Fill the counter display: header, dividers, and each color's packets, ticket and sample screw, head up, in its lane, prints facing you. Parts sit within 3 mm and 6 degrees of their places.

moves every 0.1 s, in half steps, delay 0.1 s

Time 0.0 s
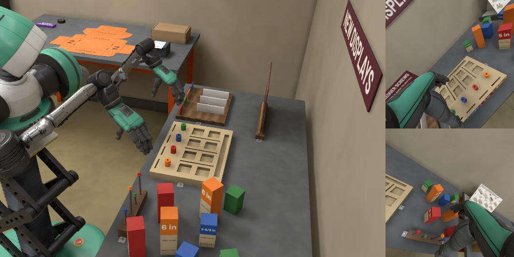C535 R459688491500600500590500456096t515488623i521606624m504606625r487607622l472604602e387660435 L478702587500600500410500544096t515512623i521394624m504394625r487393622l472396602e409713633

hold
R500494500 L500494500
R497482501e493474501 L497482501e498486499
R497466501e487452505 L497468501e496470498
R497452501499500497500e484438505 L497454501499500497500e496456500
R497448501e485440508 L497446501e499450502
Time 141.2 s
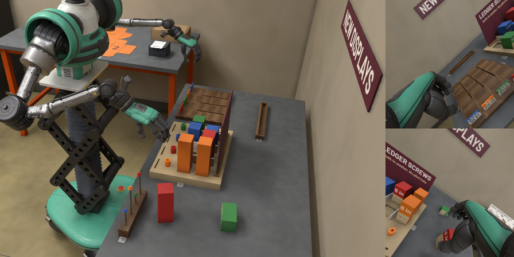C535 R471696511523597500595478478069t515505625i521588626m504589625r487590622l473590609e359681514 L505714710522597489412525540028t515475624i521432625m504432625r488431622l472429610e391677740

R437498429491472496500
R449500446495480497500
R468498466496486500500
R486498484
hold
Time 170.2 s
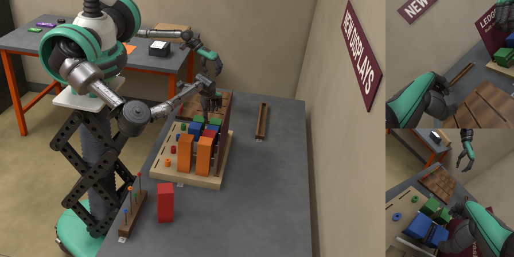C535 R522716583510599497526501596069t515505625i521589626m504588625r488589622l472591609e458673502 L530714673522597489412525541028t515475624i521432625m504432625r488431622l472429610e416677703

R459474402500530500500
R463478399500530500500e433478418
R471480396499532502500
R476484395499534502500
R482490393499534502500
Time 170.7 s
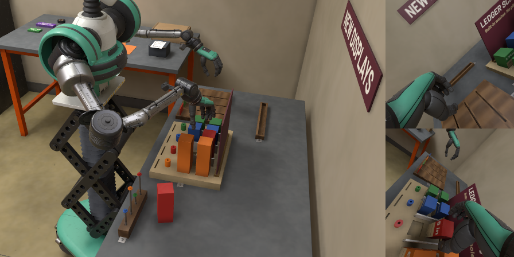C535 R512710556509599495553500585069t515505625i521589626m504588625r488589622l472591609e441669480 L530714673522597489412525541028t515475624i521432625m504432625r488431622l472429610e416677703

R486492393499534502500
R491494393499534502500
R495496393500534500500
R500498393500534500500
R501500394500534500500
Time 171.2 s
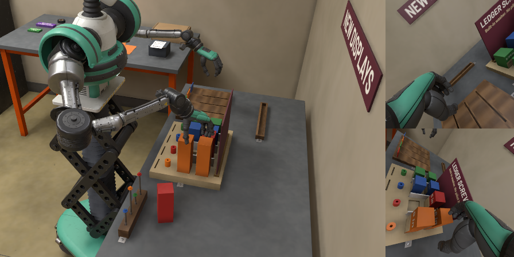C535 R509708527507599492577500564069t515505625i521589626m504588625r488589622l472591609e421662467 L530714673522597489412525541028t515475624i521432625m504432625r488431622l472429610e416677703

R504502393498534499500
R506504394497532501500
R508504393499532502500
R508504393500530500500
R508504393498528499500
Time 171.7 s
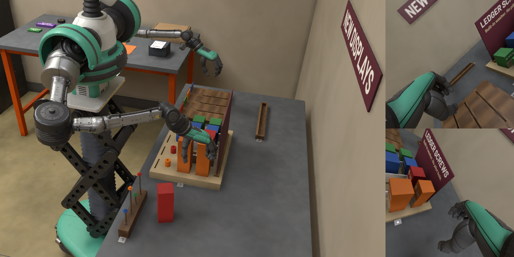C535 R510709499504599491592500538069t515505625i521589626m504588625r488589622l472591609e409654462 L530714673522597489412525541028t515475624i521432625m504432625r488431622l472429610e416677703

R509504395498528499500
R509504395500526500500
R508504397500522500500
R508504412498514499500
R506502434
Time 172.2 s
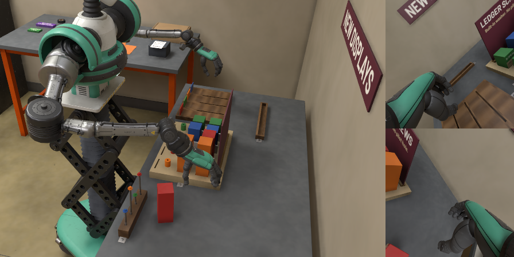C535 R513710470502599490599500516069t515505625i521589626m504588625r488589622l472591609e405651461 L530714673522597489412525541028t515475624i521432625m504432625r488431622l472429610e416677703

R503500462
Re501490498
R500500500
hold
hold
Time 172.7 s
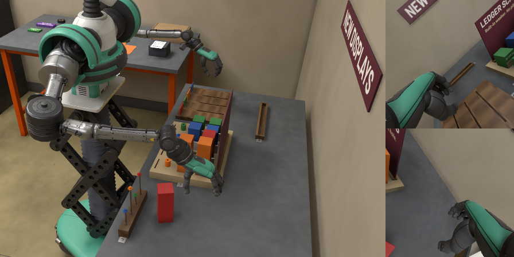C535 R513710463502599489599500515069t515505625i521589626m504588625r488589622l472591609e405650461 L530714673522597489412525541028t515475624i521432625m504432625r488431622l472429610e416677703

B496501500
B487506500
B475513500
B464518500
B457521500
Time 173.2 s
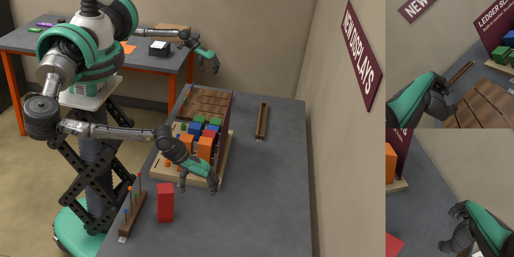C535 R508711467501599490599500515069t515505625i521589626m504588625r488589622l472591609e401650465 L525714677522597490412524541028t515475624i521432625m504432625r488431622l472429610e412677706

B455522500
B458522500
B464518500
B472514500
B483508500
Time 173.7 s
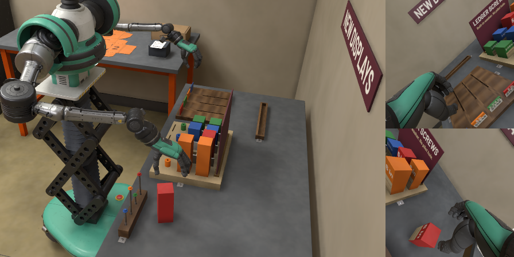C535 R487710484502599489599499515069t515505625i521589626m504588625r488589622l472591609e382650480 L504713694523597489412525540028t515475624i521432625m504432625r488431622l472429610e392677722

hold
hold
hold
hold
hold
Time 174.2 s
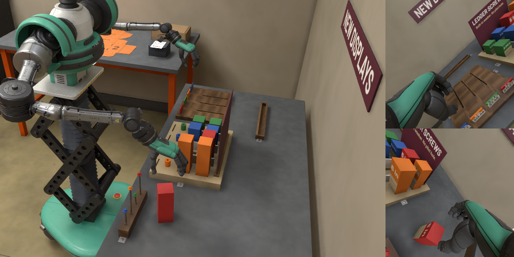C535 R486711485502599489599500515069t515505625i521589626m504588625r488589622l472591609e378650483 L503714695522597489412525541028t515475624i521432625m504432625r488431622l472429610e389677725

hold
hold
hold
hold
R501526498
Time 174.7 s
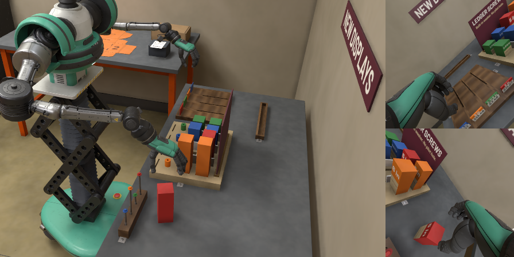C535 R485710486502599489599500515069t515505625i521589626m504588625r488589622l472591609e378650483 L502714695522597489412525541028t515475624i521432625m504432625r488431622l472429610e388677725

R499548497
R498556499
R499546497
R500528500
R500510500499500502500
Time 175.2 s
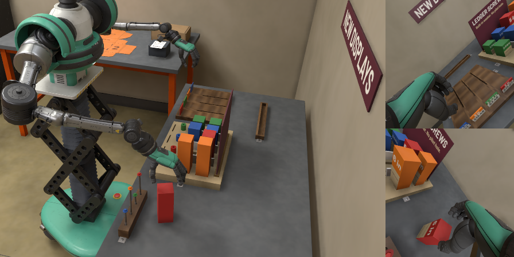C535 R485721485502599489599500515069t515505625i521589626m504588625r488589622l472591609e379653484 L502714695522597489412525541028t515475624i521432625m504432625r488431622l472429610e389677725

hold
hold
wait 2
R496506496501502498500t500504500i500496500m500495500r500495500l500493501
R493514492
R493522492501502498500i500496500m500495500l500494500
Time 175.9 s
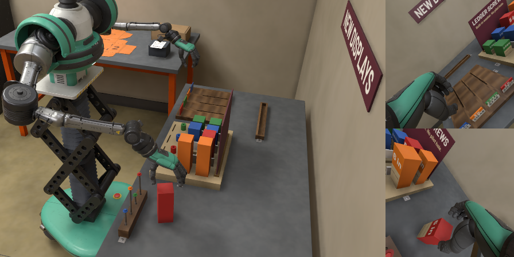C535 R485722485502599489599500515068t515505625i521588626m504588625r488589622l472589609e379654484 L502714695522597489412525541028t515475624i521432625m504432625r488431622l472429610e389677725

R497524496t500503500i500496500m500495500r500495500l500496500
R500526500t500503500i500496500m500495500r500495500l500496500
R500526500t500503500i500496500m500495500r500495500l500495500
R500526500t500504500i500495500m501500500r500495500l500496500
R500526500t500504500i500495500m500501500r500495500l500496500
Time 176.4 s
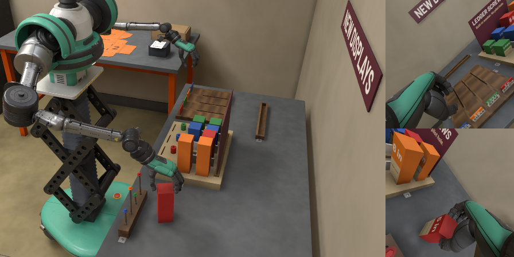C535 R484729484502599489599499514055t515511625i521582626m504580625r488580622l472580609e380656485 L502714695522597489412525541028t515475624i521432625m504432625r488431622l472429610e389677725

R498522499t500504500i500495500r500495500l500495500
R497516501t500500499i500499500m500499500r500499500l500499500
Rt500509499i500496499m500497499r500499500
Rt501517498i500492499m500495499r500497499
R500502500t502522497i500489498m500494499
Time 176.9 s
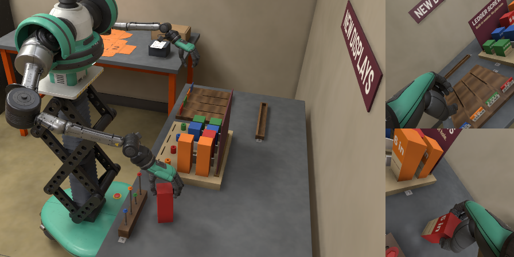C535 R484734484502599489599499514051t515513624i521578626m504579625r488578622l472576609e380657485 L502714695522597489412525541028t515475624i521432625m504432625r488431622l472429610e389677725

hold
R500498500t501521496i500486498m500493499l500497500
R501480503
R504458506500498500500
R513428520500490500500
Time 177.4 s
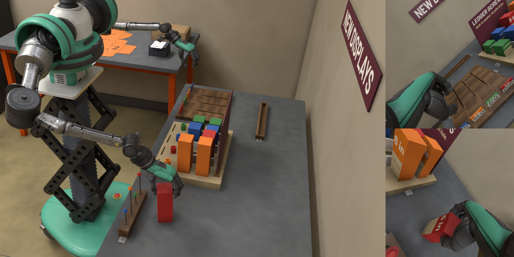C535 R484733484502599489599500514047t516515624i521577625m504578625r487577621l472574609e380657485 L502714695522597489412525541028t515475624i521432625m504432625r488431622l472429610e389677725

R519408534499482502500
R524398550497476501500
R528402561497472501500
R527412571497470501500
R524420579497470501500
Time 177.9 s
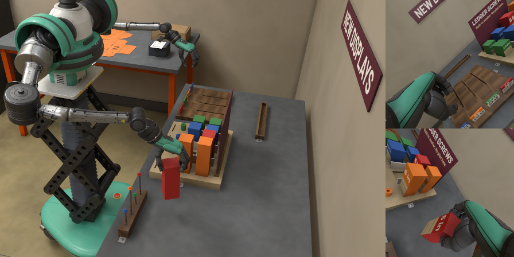C535 R489711494503599488595501530047t516515624i521577625m504578625r487577621l472573609e382653484 L502714695522597489412525541028t515475624i521432625m504432625r488431622l472429610e389677725

R520428586496468503500e541498507
R520430590497466501500e548498511
R517434596497466501500e556498514
R515438597497466501500
R514444598497464501500
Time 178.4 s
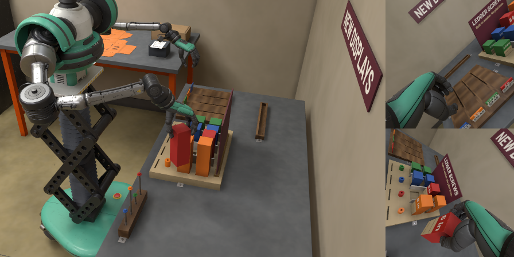C535 R495692517506599486582503557047t516515624i521577625m504578625r487577621l472573609e394653487 L502713695522597489412525541028t515475624i521432625m504432625r488431622l472429610e389676725

R516444599497464501500
R514452603496464500500
R513466605496466498500t499522496
R512496606498466499500
R512528602498468499500
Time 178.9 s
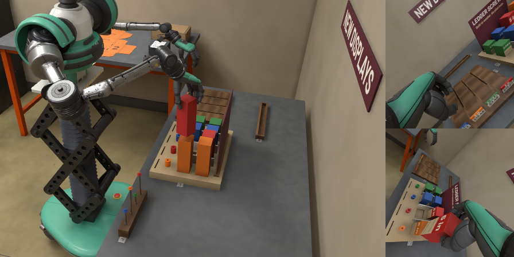C535 R500679544510598485559506581047t516515624i521577625m504578625r487577621l472573609e412654494 L502714695522597489412525541028t515475624i521432625m504432625r488431622l472429610e389677725

R510562583496468498500e538522537
R508586560498470499500
R505602540498472499500
R502608528498474499500
R501608516499478497500
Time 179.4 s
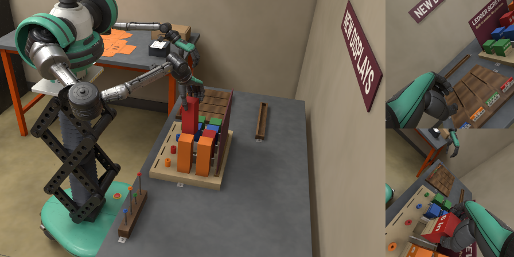C535 R503697565514598486533508594047t515515624i521577625m504578625r487577621l472573609e421661504 L502714695522597489412525541028t515475624i521432625m504432625r488431622l472429610e389676725

R500604509499484497500
R500586504
R500560504500496500500
R500528500
hold
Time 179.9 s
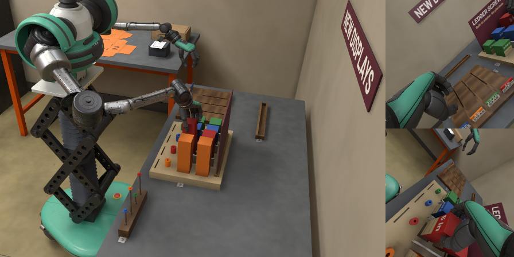C535 R503722567516598487521509597047t515515624i521577625m504578625r487577621l472573609e420671509 L502714695522597489412525541028t515475624i521432625m504432625r488431622l472429610e389677725

R498498499
hold
hold
R500496500
R500494500
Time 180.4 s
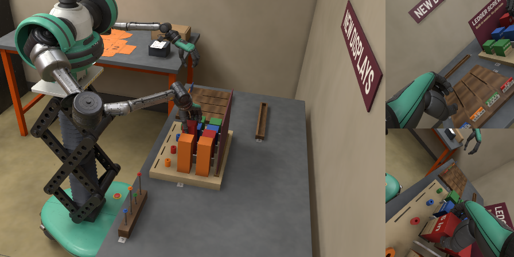C535 R503723567517598487521509597047t515515624i521577625m504578625r487577621l472573609e420671509 L502714695522597489412525541028t515475624i521432625m504432625r488431622l472429610e389677725

hold
R499496502
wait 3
R500500500498500499500
R499504497496500498500
R497506496496500498500
